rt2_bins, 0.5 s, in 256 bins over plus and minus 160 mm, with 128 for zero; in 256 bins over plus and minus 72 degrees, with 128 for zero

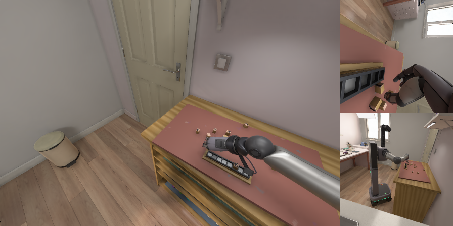R 450 -183 919, 62 -7 -78, 11 99 0, 18, tips 13 18 104, 13 61 105, 5 36 63, -8 34 56. Base. Head 0 40. Camera 135 -2 1373, 77 0 -64, 0 -100 0

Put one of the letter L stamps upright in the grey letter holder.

0 129 128 125 128 131 121 197 128 128 128 128 128 128 128 128 128 128 128 128 128 128 128 128 128
